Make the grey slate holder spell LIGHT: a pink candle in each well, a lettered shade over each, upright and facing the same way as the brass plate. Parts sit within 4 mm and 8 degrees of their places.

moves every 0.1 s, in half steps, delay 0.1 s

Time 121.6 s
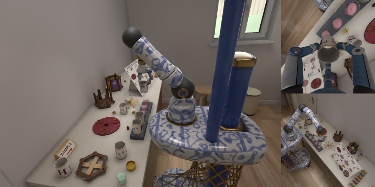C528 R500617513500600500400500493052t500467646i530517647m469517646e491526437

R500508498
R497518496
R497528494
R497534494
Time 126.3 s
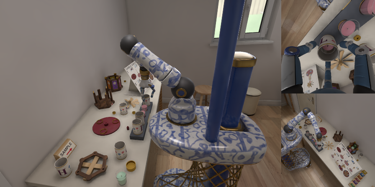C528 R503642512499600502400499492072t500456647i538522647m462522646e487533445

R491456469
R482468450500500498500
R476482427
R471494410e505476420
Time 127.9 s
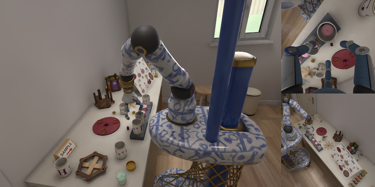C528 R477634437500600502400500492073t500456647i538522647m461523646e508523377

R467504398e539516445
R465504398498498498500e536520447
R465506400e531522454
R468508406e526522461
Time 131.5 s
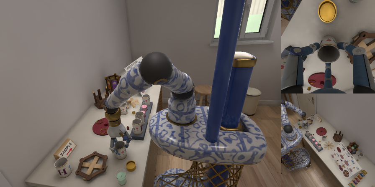C528 R462652397500600500400500490053t500467647i530518647m470518647e512538357

R503462504i491494497m509494497e521484503
R503450506500502500500e528474508
R507436519500504500500e531466513
R514428534500506500500e530462519
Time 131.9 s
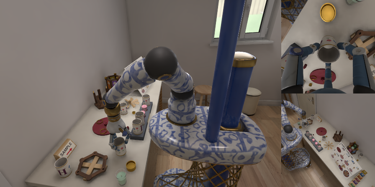C528 R463643398500600500400500491052t500467647i530518647m470517647e517532359

R521428551502510500500e526462524
R525432567502514498500e521466527
R531446576500516498500e509472529
R532454584502516500500e501474530
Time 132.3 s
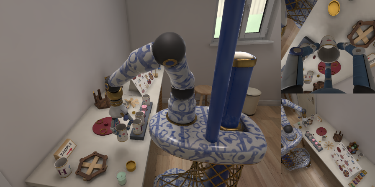C528 R468628410500600499400500500052t500467647i530518647m470517647e522524365

R535462589502518500500e491478532
R536470591502518500500e481484534
R536482591502518498500e474486537
R538490593502520498500e467486544
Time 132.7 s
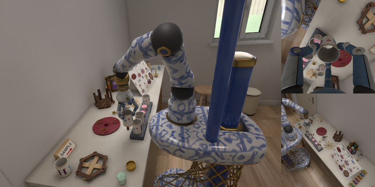C528 R476620429499600499401499513052t500467647i530518647m470517647e519519374

R538494595502520500500e462486551
R539498597502520500500e459486558
R537500597502520500500e460490563
R536500593502518500500e463492567
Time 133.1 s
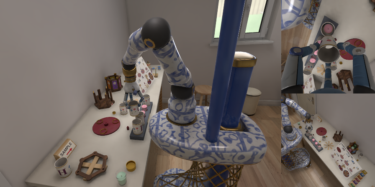C528 R485619450500600499404500528052t500467647i530518647m470517647e511516387

R535500589502518500500e465494569
R532504584502516500500e467498566
R525514567502514500500i491493497m509496497
R520524547502510500500
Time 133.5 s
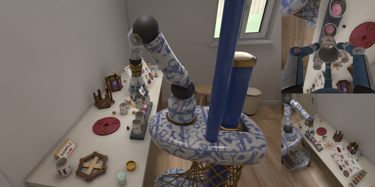C528 R492620468500600499408500540052t500467647i530518647m470517647e504515402

R511530529502506500500
R505530515
R501522506
R500514502
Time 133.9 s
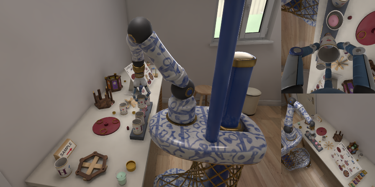C528 R495626474500600499410500543052t500467647i531518647m471518646e500516408

hold
R500502500
hold
hold
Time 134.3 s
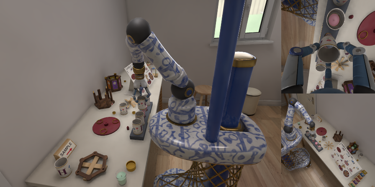C528 R495628474500600500410500543052t500467647i531518647m471518646e499517409

hold
R500504500500502500500t500507498i490494497m508494498
R498512498498504500500
R496520501498504500500
R496524501
R498528500500502500500
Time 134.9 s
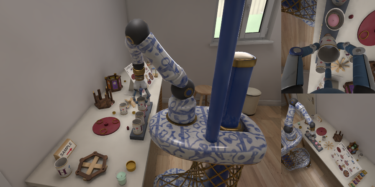C528 R494631474500600499411500545052t500467647i530518647m470517646e497518411

R500532500
R500538500
R500542500
R500538500
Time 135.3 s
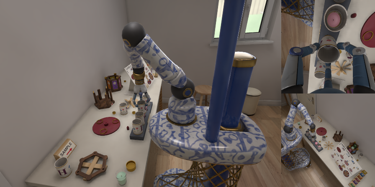C528 R494639474500600499411501546052t500467647i530518647m470517647e492521416

R500532500500500502500e480516515
R500522500e486512511
R500516500
R500510500
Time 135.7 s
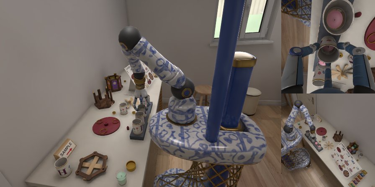C528 R494646474500600499411500546052t500467647i530518647m470517647e489524419

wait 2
Rt500504499i495497499m504498499
Rt500500501i500500501m501500500
Rt500499500i501500500m499500500
Rt500498500i501501500m499501500
R500502500t500498499i502501499m498501500
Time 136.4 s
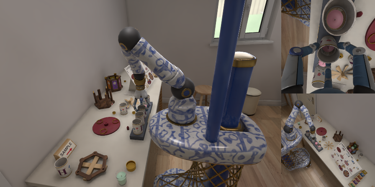C528 R494646474500600499411500546055t500465647i532519647m470518647e489524419

Rt500497500i502501500m497501500
Rt500493500i506503500m494503500
Ri505502500
hold
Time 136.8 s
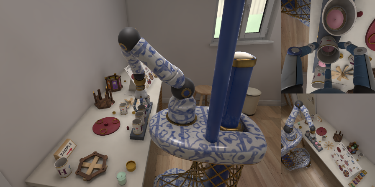C528 R494647474500600499411500546064t500460647i535521647m466520647e489525419

hold
hold
hold
R500488500t500498500i501501500m498501500
R500476498
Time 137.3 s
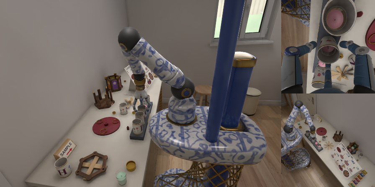C528 R494646474500600499411500546069t500457647i538521647m463521647e489524419

R497462496t500498500i501501500m498501500
R493452493
R480456479500498498500e523484454
R468466465e515494447
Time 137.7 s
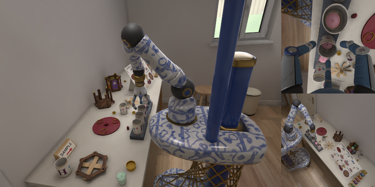C528 R493637472499600499411500546073t500455647i538522647m461522647e495520411

R451480449500498498500e510500441
R439490437e508506440
R431498428500496500500e506510438
R429500425e507514442
